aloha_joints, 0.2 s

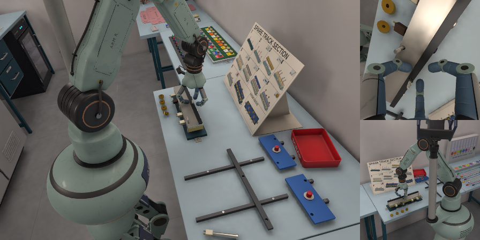R joints -32 29 118 2 35 30, 329 233 55, -12 0 -99, 99 1 -12, 37, tips 0 -26 132, 23 13 132, -23 13 132. Torso joints 308. Base. Camera 179 -620 677, 7 77 -63, 97 -20 -13
[-0.561, 0.504, 2.053, 0.028, 0.605, 0.529, 0.26, 0.000, -0.026, 0.132, 0.023, 0.013, 0.132, -0.023, 0.013, 0.132, 0.308, 0.000, 0.000, 0.000]

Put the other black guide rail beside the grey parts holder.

[-0.561, 0.506, 2.053, 0.028, 0.603, 0.529, 0.26, 0.000, -0.026, 0.132, 0.022, 0.013, 0.132, -0.023, 0.013, 0.132, 0.308, 0.000, 0.000, 0.000]
